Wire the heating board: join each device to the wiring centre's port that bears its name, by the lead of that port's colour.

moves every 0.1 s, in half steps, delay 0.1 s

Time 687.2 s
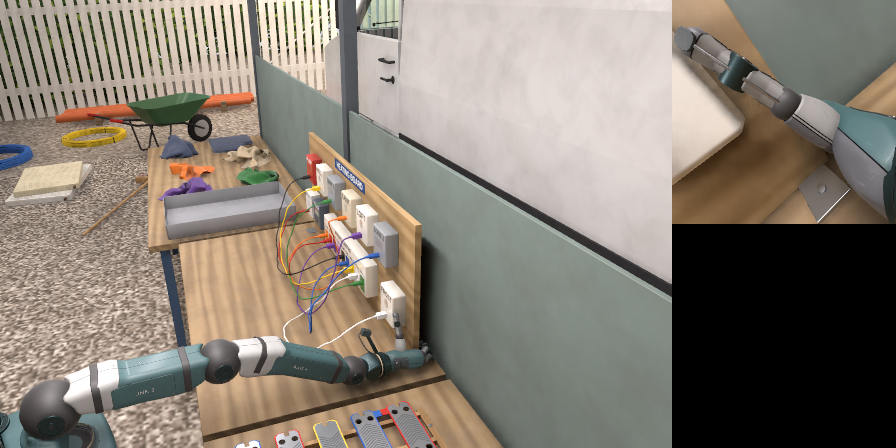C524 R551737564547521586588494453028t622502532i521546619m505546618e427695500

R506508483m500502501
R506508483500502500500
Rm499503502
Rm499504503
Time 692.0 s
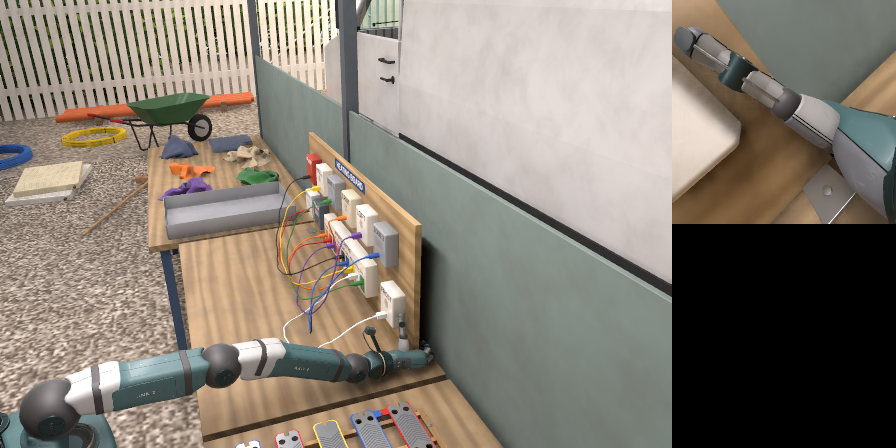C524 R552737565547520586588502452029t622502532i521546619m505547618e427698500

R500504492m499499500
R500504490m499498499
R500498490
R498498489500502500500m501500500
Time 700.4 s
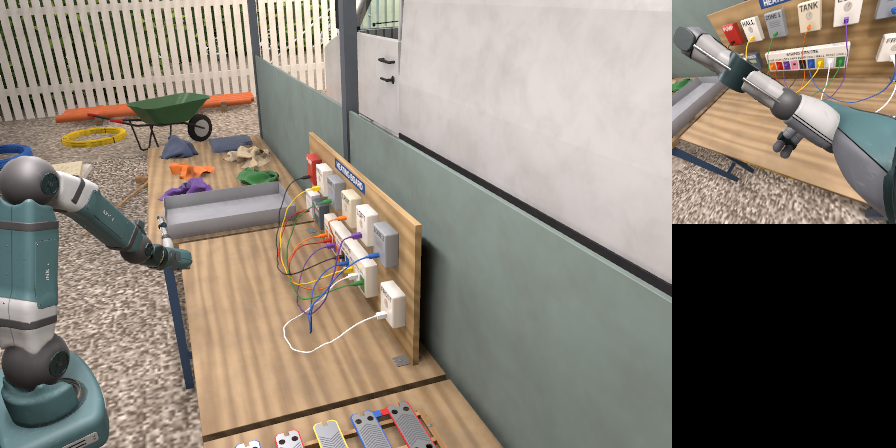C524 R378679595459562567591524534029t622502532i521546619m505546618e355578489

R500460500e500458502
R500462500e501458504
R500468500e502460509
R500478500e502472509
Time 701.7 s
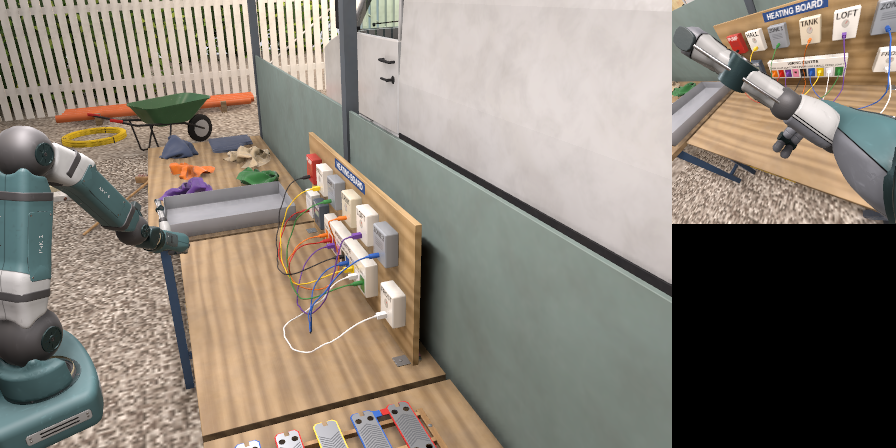C524 R378669594459562567591524533029t622502532i521546619m505546618e356568490

B500500481
B500500476
R500500498 B500500470
B500500465
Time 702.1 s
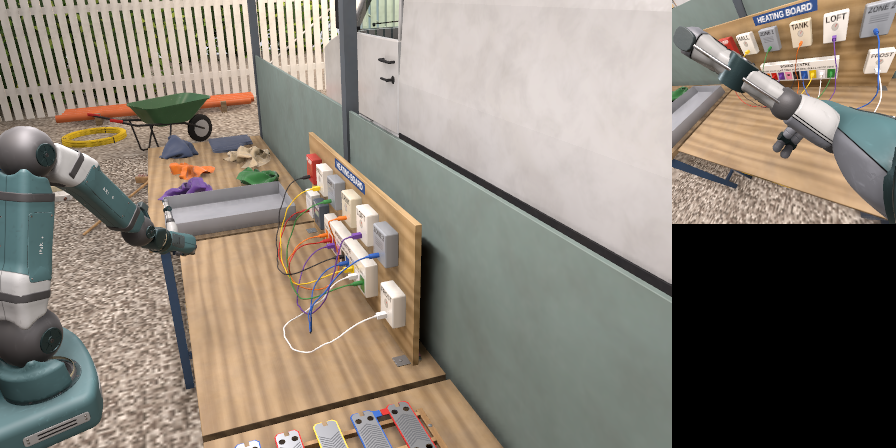C524 R385669592463562569593524529029t622502532i521546619m505546618e358568489

B500500460
R502498500 B500500456
B500500451
B500500447
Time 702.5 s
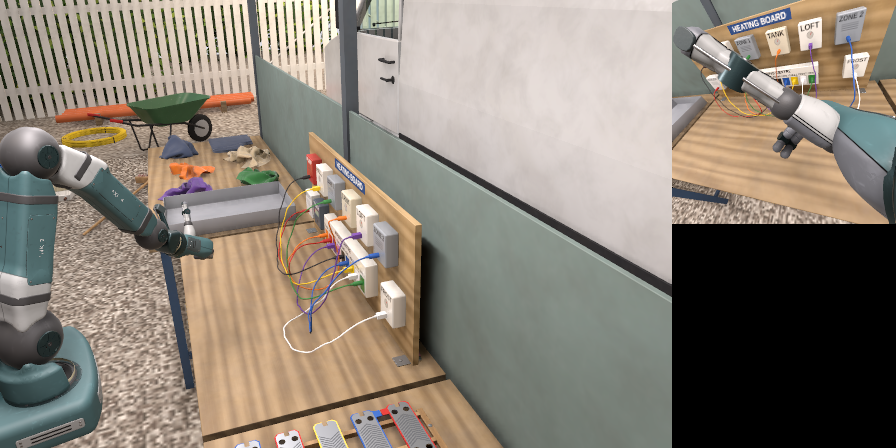C524 R403669584472562573596524516029t622502532i521546619m505546618e362568485

R500500498 B500500443
B500500438
B500500434
B500500431
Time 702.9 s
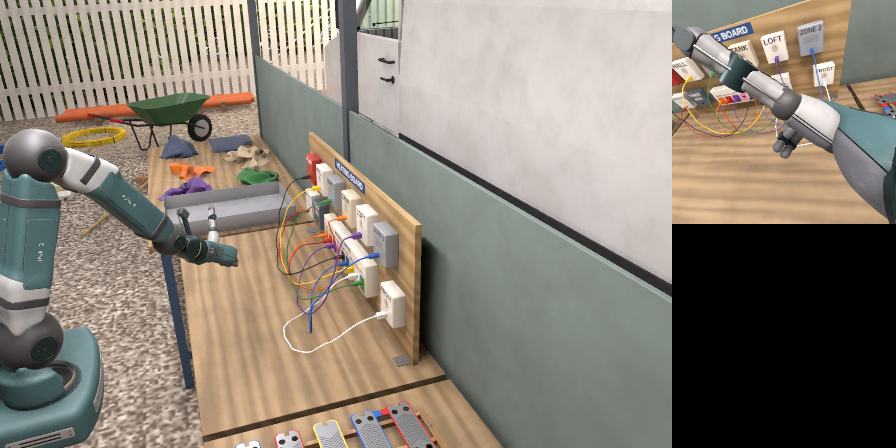C524 R424669571485562577597524499029t622502532i521546619m505546618e367568480

B500500428
B500500424
R502500498 B500500421
B500500419
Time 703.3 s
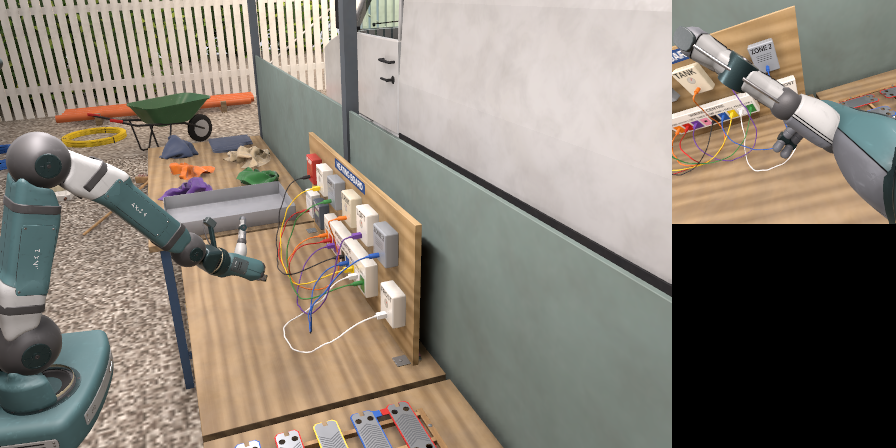C524 R444669553500562578595524481029t622502532i521546619m505546618e370568475

B500500417
B500500415
B500500414
B500500413
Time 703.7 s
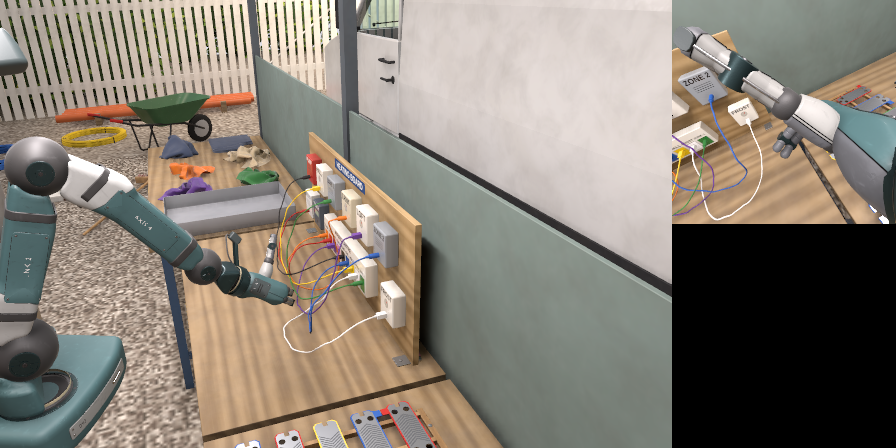C524 R466669519521562575586524456029t622502532i521546619m505546618e374568464

B500500412
B500500411
B500500411
B500500411
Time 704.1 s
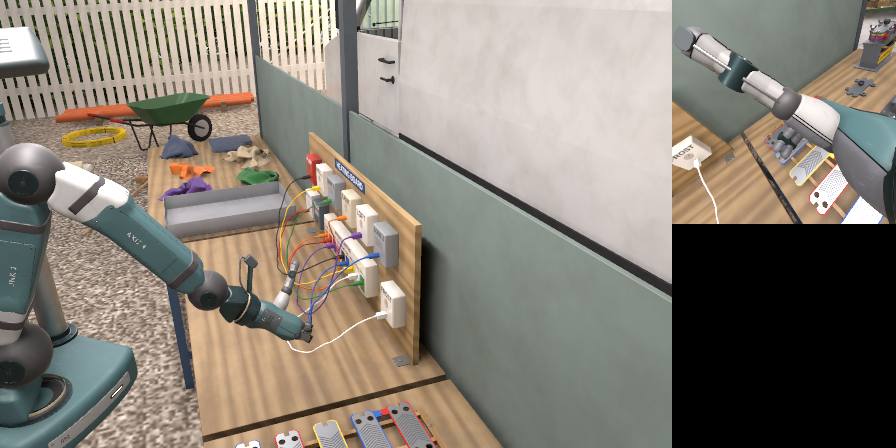C524 R477669489538562568574524437029t622502532i521546619m505546618e375568456

B500500412
B500500412
B500500414
B500500416
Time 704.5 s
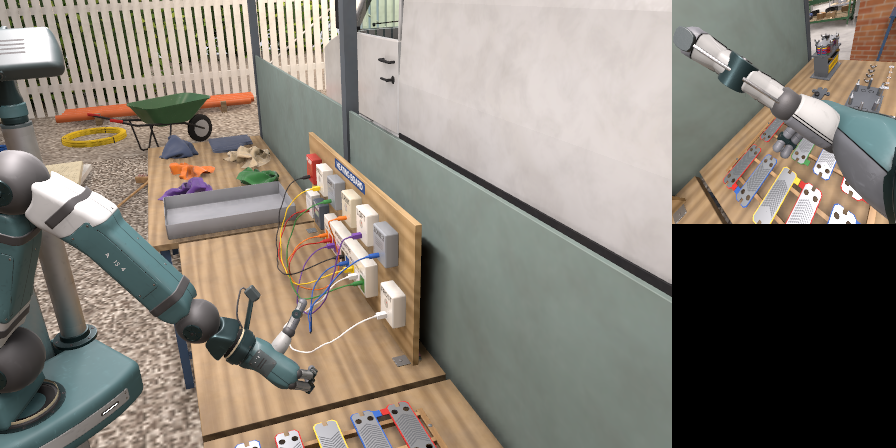C524 R481669451554562556555524420029t622502532i521546619m505546618e374568446

B500500418
B500500419
B500500422
B500500425
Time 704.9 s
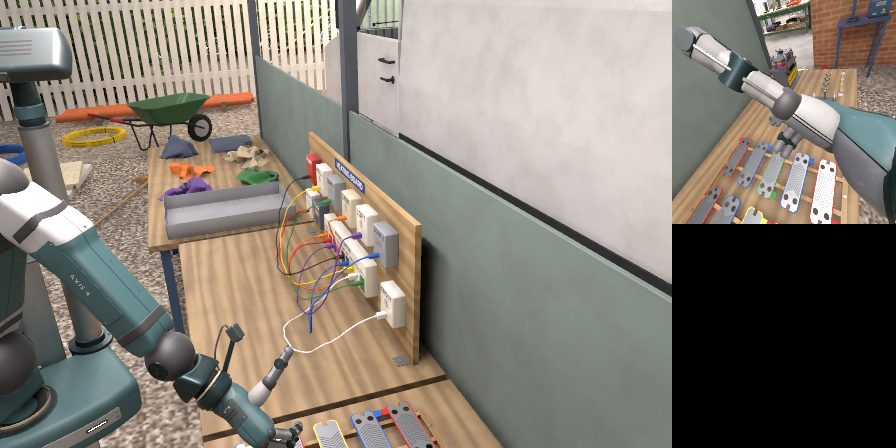C524 R475669416566562541534524409029t622502532i521546619m505546618e370568438

B500500429
B500500432
B500500436
B500500439
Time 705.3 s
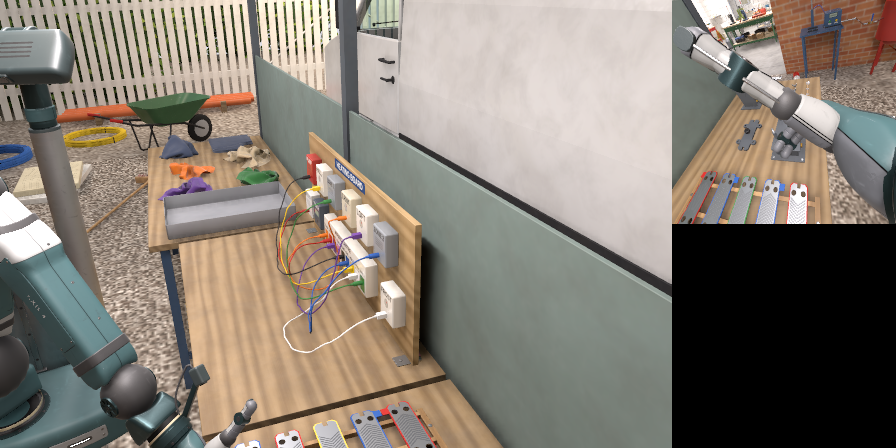C524 R462669385574562525512524404029t622502532i521546619m505546618e364568430

B500500444
R500500502 B500500448
B500500453
B500500457
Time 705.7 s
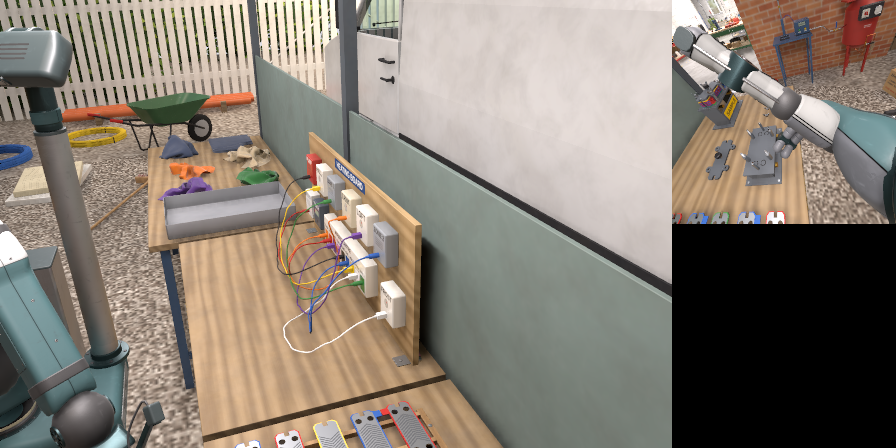C524 R450669368577562514498524403029t622502532i521546619m505546618e361568426

B500500462
B500500467
B500500473
R500498500 B500500478
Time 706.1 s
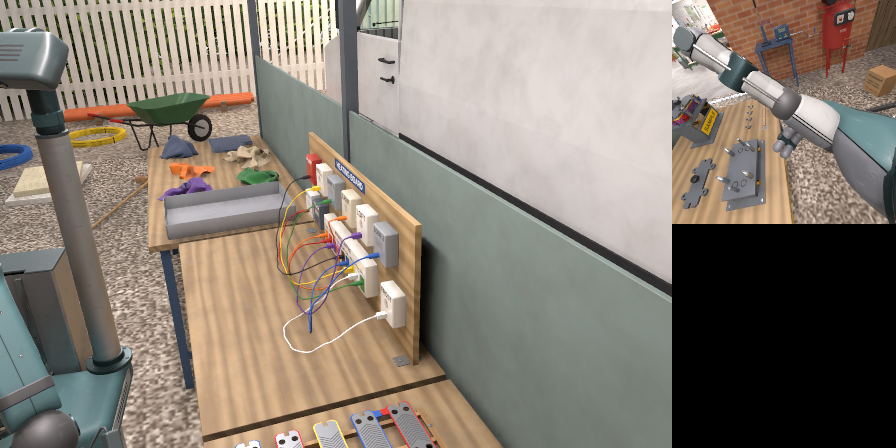C524 R439669355578562505487524404029t622502532i521546619m505546618e357568424

B500500484
R502500500 B500500489
B500500494
B501500500
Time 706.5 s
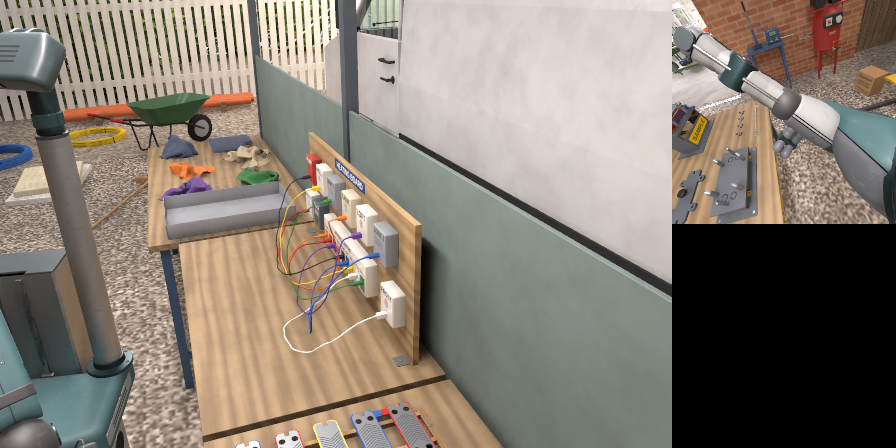C524 R434669350578562501482524405029t622502532i521546619m505546618e355568423

B504500507
B508500516
B513500523
R500500500 B517500530
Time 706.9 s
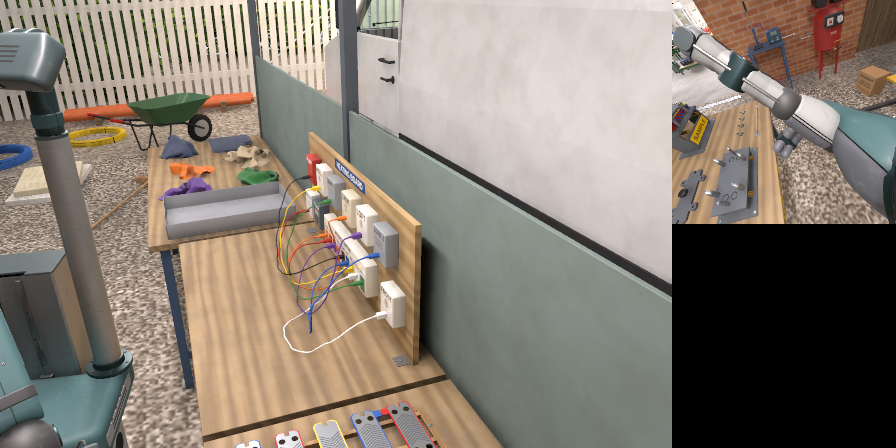C524 R437669351578562503484524404029t622502532i521546619m505546618e357568421

B521501537
R502500500 B524501544
B528501549
B532502555
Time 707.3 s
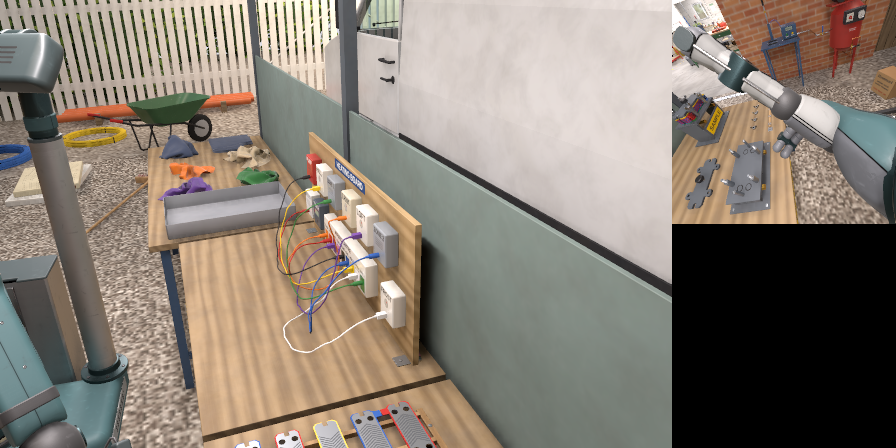C524 R448669353578562510494524403029t622502532i521546619m505546618e361568416

R500500500 B535502562
B537502566
B540503569
B543503574
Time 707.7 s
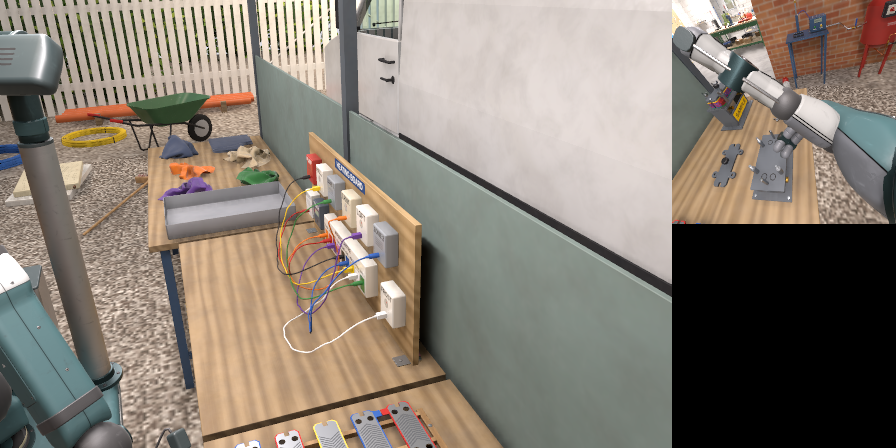C524 R467669360574562524511524404029t622502532i521546619m505546618e370568406

R502500500 B545503577
B546503580
B547504584
B548504585
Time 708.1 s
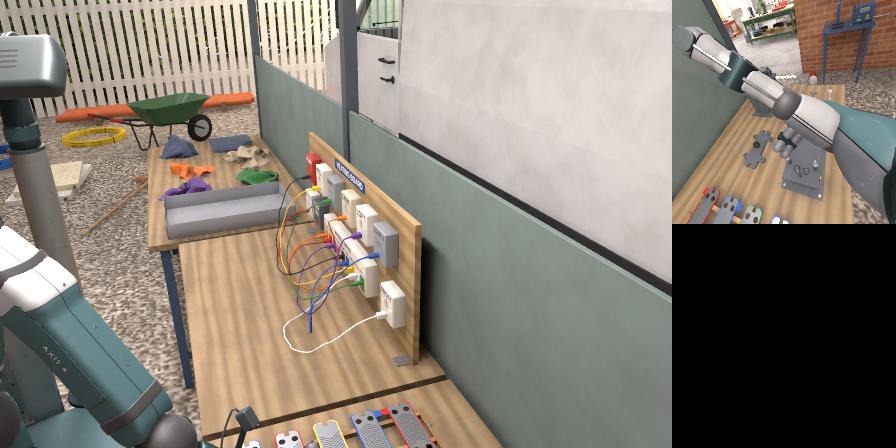C524 R492669376566562542535524410029t622502532i521546619m505546618e389568395

B549504585
R500500502500500500500 B549504585
B549504585
R500500502 B548504584
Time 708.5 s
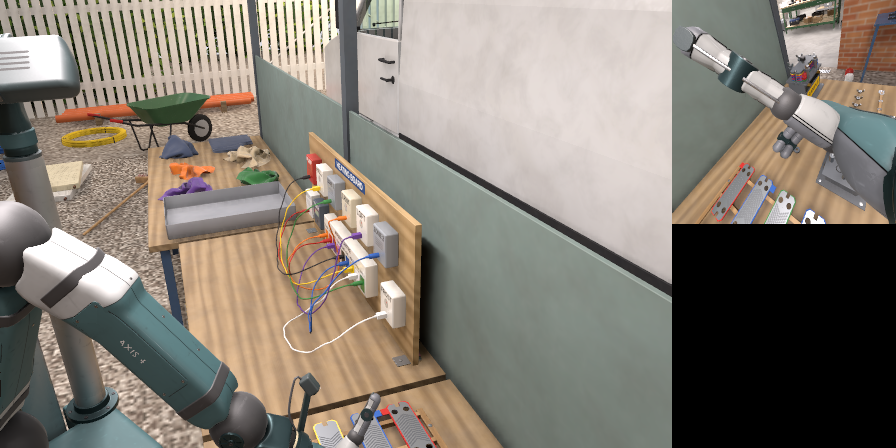C524 R512669398553562558557524422029t622502532i521546619m505546618e408568390

B548504583
B546504580
B545504577
B543504574
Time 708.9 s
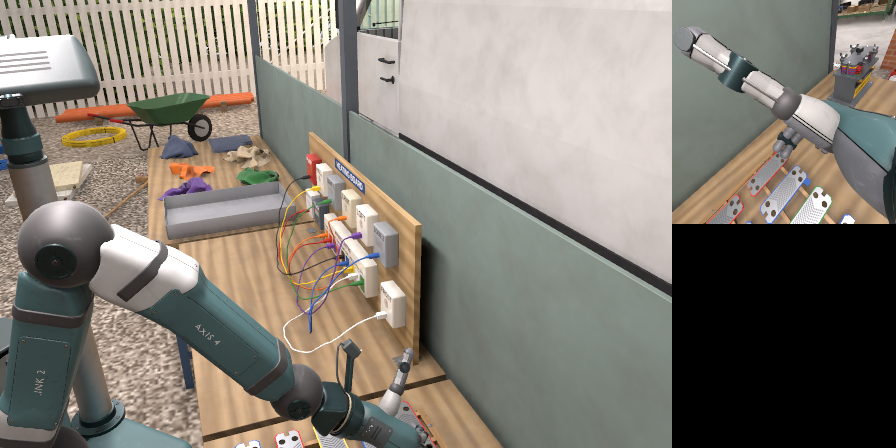C524 R525669420539562568573524436029t622502532i521546619m505546618e422568390

B541504570
R500500500 B537503564
B534503558
B532503554
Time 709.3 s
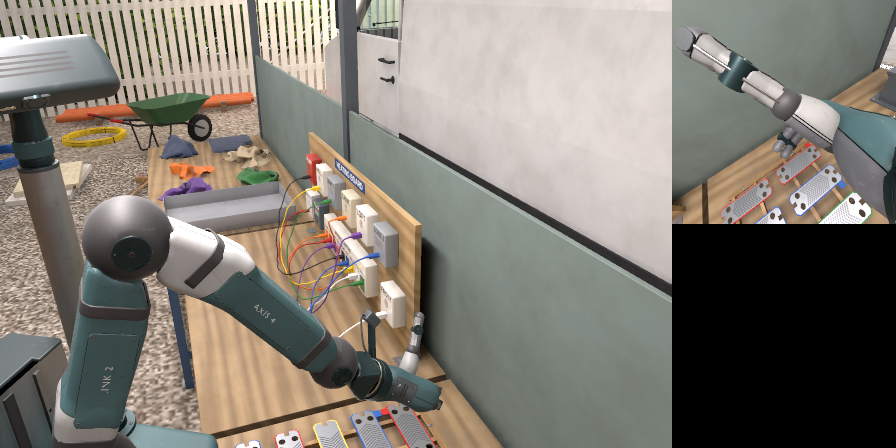C524 R532669444524562575585524453029t622502532i521546619m505546618e438568393

B529502549
R500500498 B525502541
B521502534
B517502528
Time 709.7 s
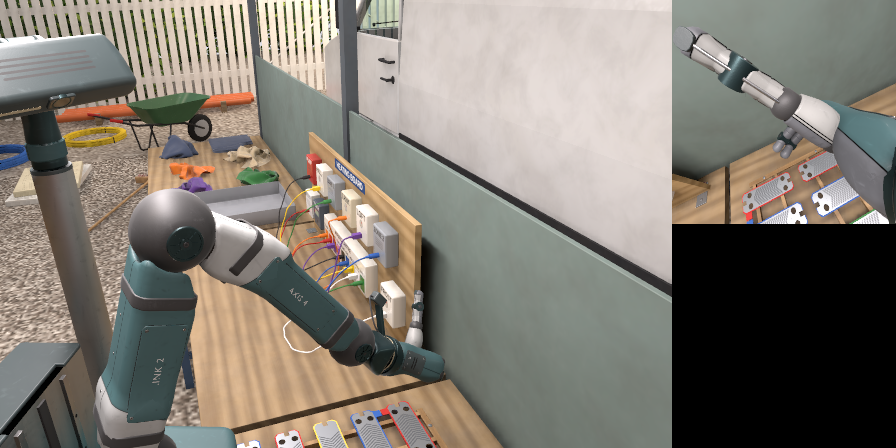C524 R534669463511562577591524468029t622502532i521546619m505546618e451568397

R500500500 B512501521
B508501514
R500498498 B505501509
hold
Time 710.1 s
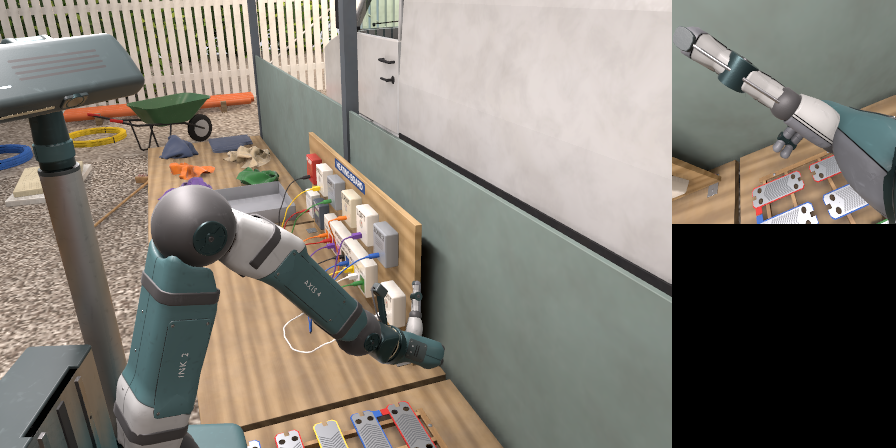C524 R534669469507562578593524472029t622502532i521546619m505546618e454568399

hold
R498500500
hold
hold
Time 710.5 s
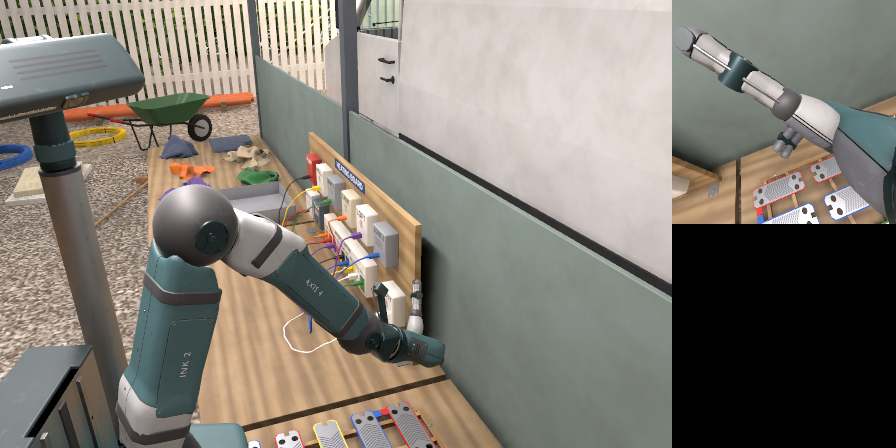C524 R535669470507562578593524473029t622502532i521546619m505546618e454568399

hold
hold
hold
hold
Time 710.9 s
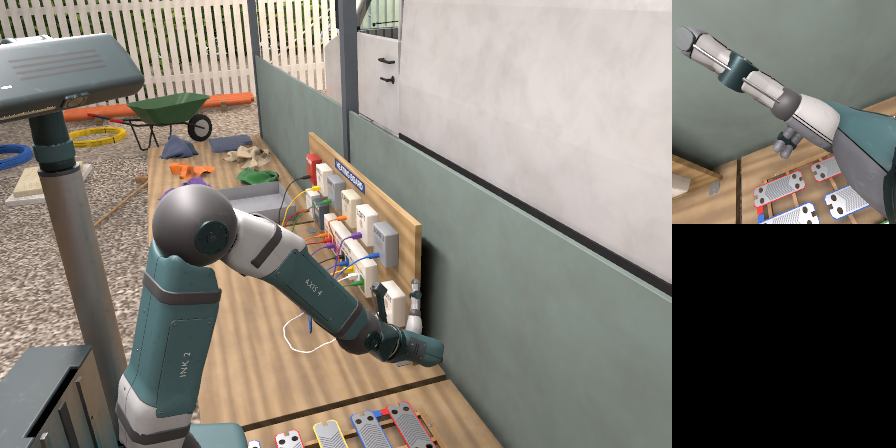C524 R534669470507562578593524473029t622502532i521546619m505546618e454568399

Ri501513506m499508507 B500500500
hold
Ri501512505
Ri500505502
hold
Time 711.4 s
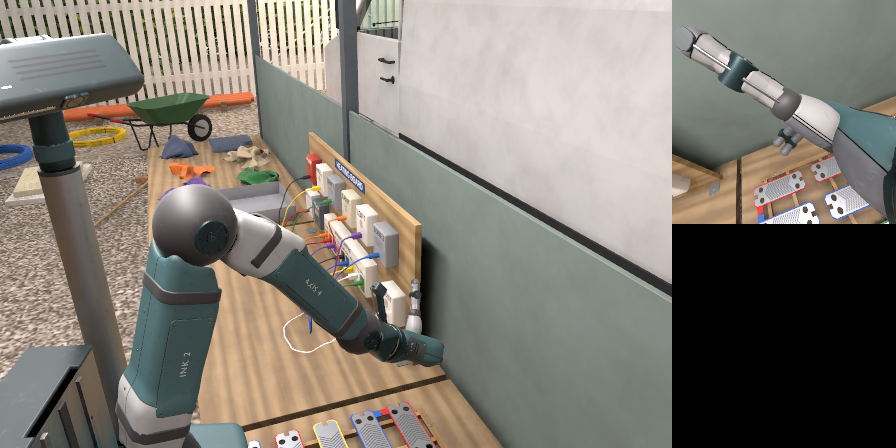C524 R534669470507562578593524473039t622502532i522559625m504554625e454568399

hold
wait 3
R513528527503496497500
R525558556506492491500
R532574570506492489500
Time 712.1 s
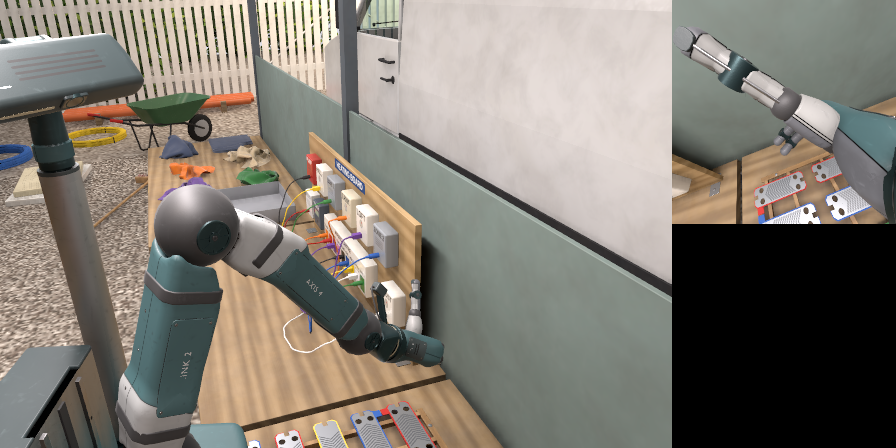C524 R535671472507562578594523474040t622502532i521560626m504554625e457569401

R530570570506492489500
R525564565506492489500
R525564565506492489500
R525564567508492490500
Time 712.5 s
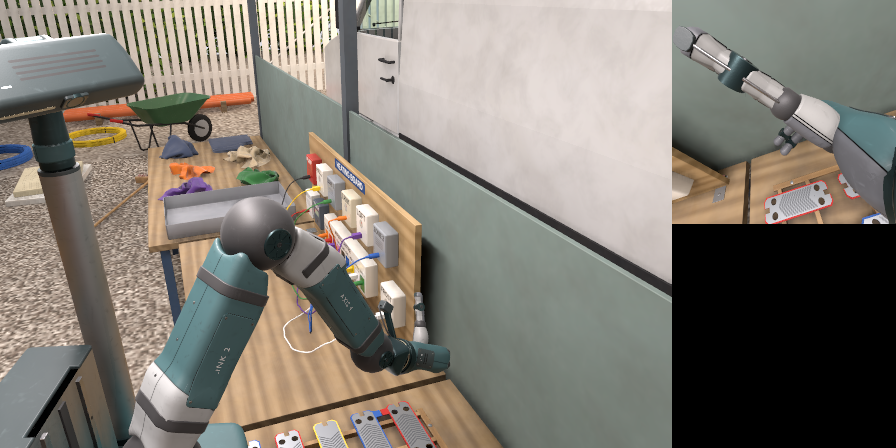C524 R542687488506558582597516482040t622502532i521560626m504554625e475583419

R523562564508494490500
R520558561508494490500
R518556561508494490500
R518554561508494490500
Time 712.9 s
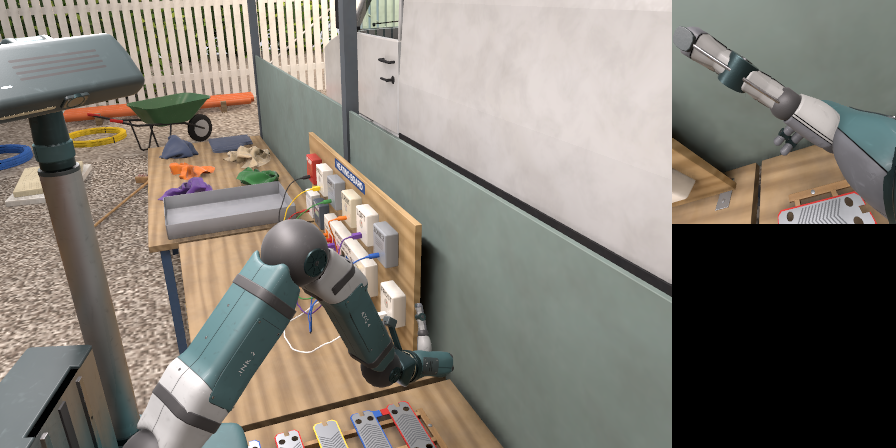C524 R546698501505553584599511487040t622502532i521560626m504554625e482594428

R518552561506494489500
R516550559506494489500
R515546556508494490500
R510546557508494490500
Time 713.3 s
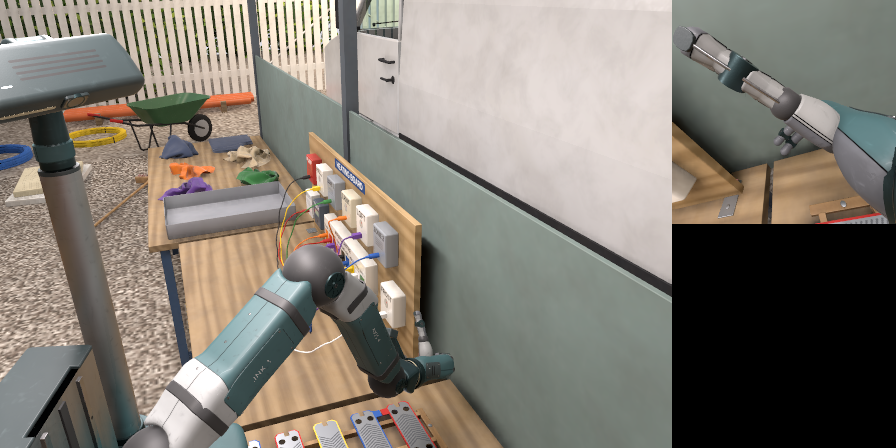C524 R549709514505549587600504492040t622502532i521560626m504554625e487609438

R510542557508494490500
R509540555508494490500
R507538553508494490500
R505538552508494493500
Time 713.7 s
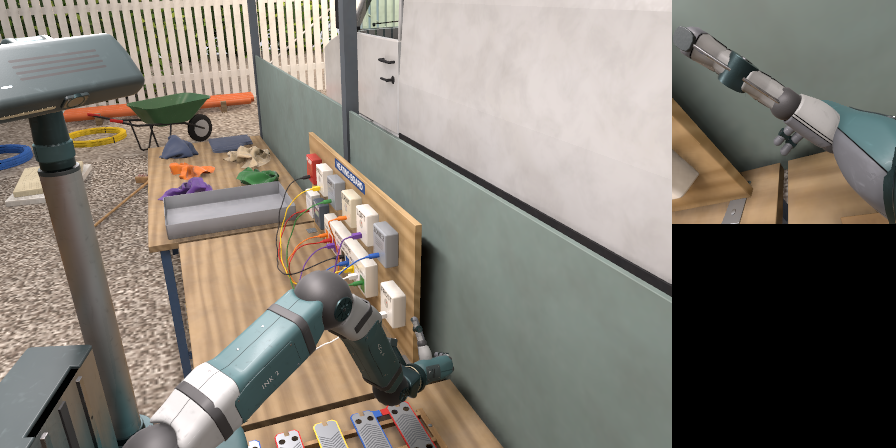C524 R551718526504543590600497497040t622502532i521560626m504554625e489625444

R504534550505496495500
R502530549502496498500
R500526549500496500500
R500524549500496500500
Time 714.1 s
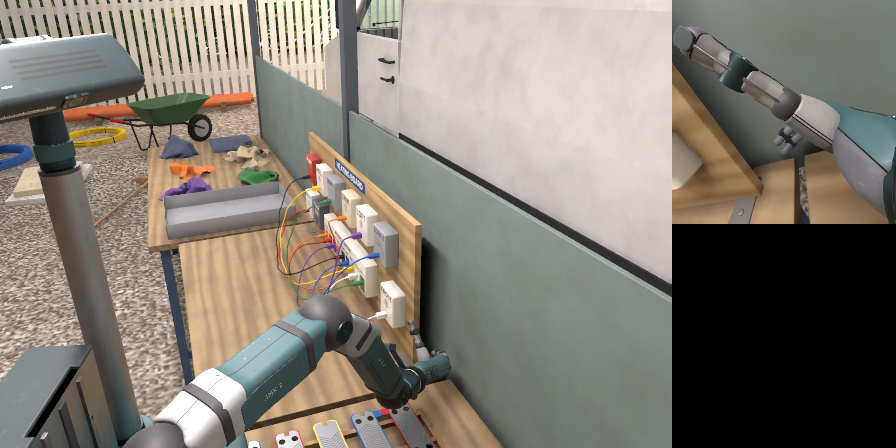C524 R551726539502540592600493501040t622502532i521560626m504554625e488641449

R498522547500496500500
R495520544500496500500
R494516540500496498500
R497510524
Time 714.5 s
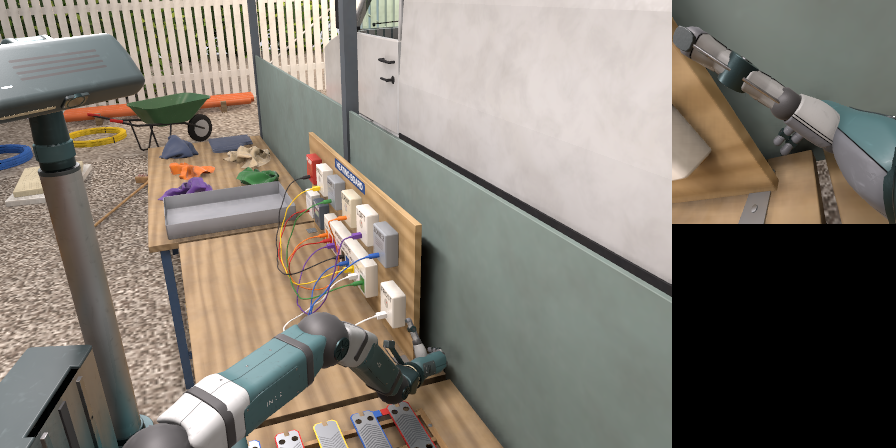C524 R550731549498540592600493505040t622502532i521560626m504554625e486651451

hold
R500500500500500500500
hold
R498500502
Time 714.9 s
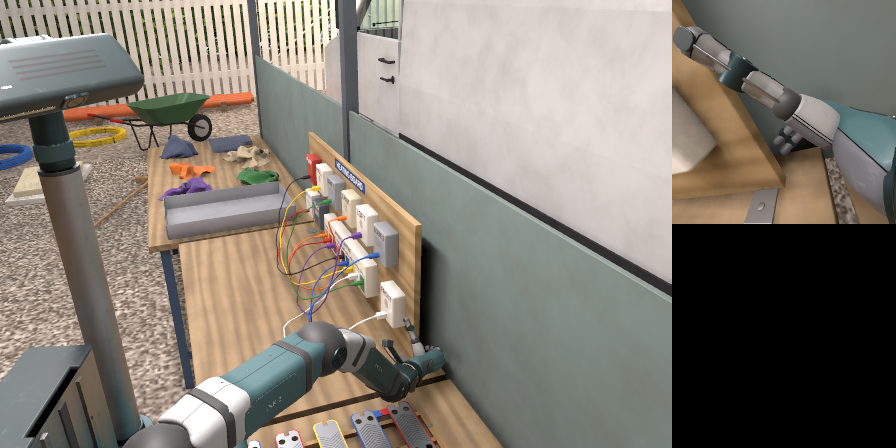C524 R550732551498540592600493505040t622502532i521560626m504554625e486653452

R492504517500498500500
R487508534500496500500
R485508544500494500500
R487506542
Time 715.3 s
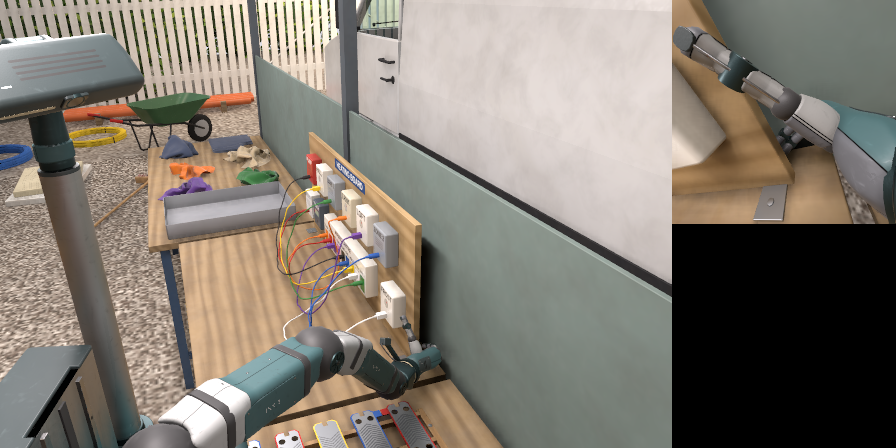C524 R548733556496540592599493508040t622502532i521560626m504554625e485656452

R488502536500496500500
R487502530500496500500
R491504523
R495506515
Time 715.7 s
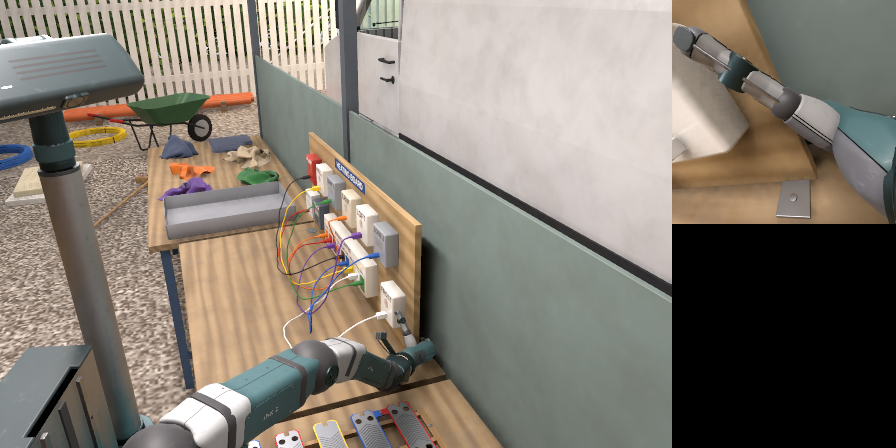C524 R545734564493540591599493511040t622502532i521560626m504554625e481666453

R498508508
R500510502500500500500
R500512500
R500508500
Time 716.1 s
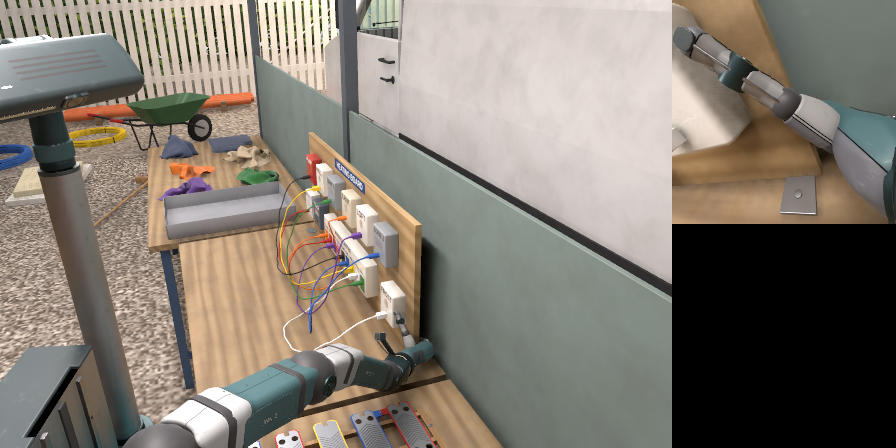C524 R545736565492540591599493511040t622502532i521560626m504554625e480671452

R501506496m500501500
R501504494
R502504490m500502501
R505504487500502500500
